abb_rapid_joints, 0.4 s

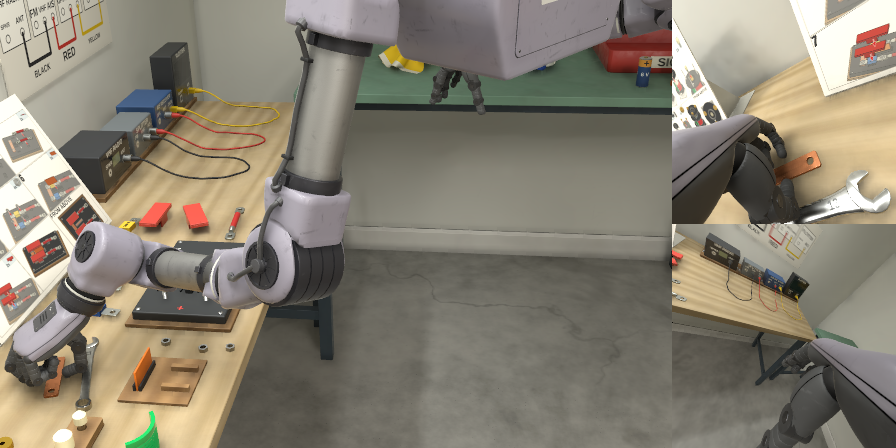R joints -26 60 114 35 -44 31, 408 -475 166, 0 0 -100, 100 0 0, 96, tips 15 -12 123, 26 105 124, 5 106 125, -16 106 122, -40 102 103. L joints -5 17 79 -20 -62 77, 397 487 -2, 0 0 -100, -40 -92 0, 15, tips 16 -25 109, 23 -68 109, 5 -43 75, -11 -40 66, -27 -38 59. Torso joints 622. Base. Camera -541 826 704, 64 -62 -46, -71 -70 -3
T_ROB_R: MoveAbsJ [-26.1,60.2,114.2,34.5,-43.8,30.9], vmax, fine, tool0;
T_ROB_R: g_MoveTo 96.0;
T_ROB_R: Set_thumb [15.0,-12.0,123.1];
T_ROB_R: Set_index [25.9,105.4,124.4];
T_ROB_R: Set_middle [5.0,106.3,125.3];
T_ROB_R: Set_ring [-16.1,106.2,121.7];
T_ROB_R: Set_little [-39.7,102.0,103.2];
T_ROB_L: MoveAbsJ [-4.5,16.7,79.3,-20.2,-62.3,77.4], vmax, fine, tool0;
T_ROB_L: g_MoveTo 15.3;
T_ROB_L: Set_thumb [15.5,-25.4,108.5];
T_ROB_L: Set_index [22.8,-67.9,109.3];
T_ROB_L: Set_middle [5.0,-43.5,74.5];
T_ROB_L: Set_ring [-11.3,-40.1,66.1];
T_ROB_L: Set_little [-27.1,-38.0,59.4];
Set_torso [621.8];
Set_base [0.0,0.0,0.0];

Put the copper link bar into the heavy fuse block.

T_ROB_R: MoveAbsJ [-26.2,60.3,114.2,34.5,-43.8,31.0], vmax, fine, tool0;
T_ROB_L: MoveAbsJ [-4.5,16.7,79.1,-20.2,-62.2,77.4], vmax, fine, tool0;
T_ROB_L: g_MoveTo 7.7;
T_ROB_L: Set_thumb [15.5,-30.4,108.4];
T_ROB_L: Set_index [22.7,-62.2,109.3];
T_ROB_L: Set_middle [5.0,-43.5,74.7];
T_ROB_L: Set_ring [-11.3,-39.4,66.1];
T_ROB_L: Set_little [-26.9,-37.3,59.3];
Set_base [-0.1,0.1,0.0];
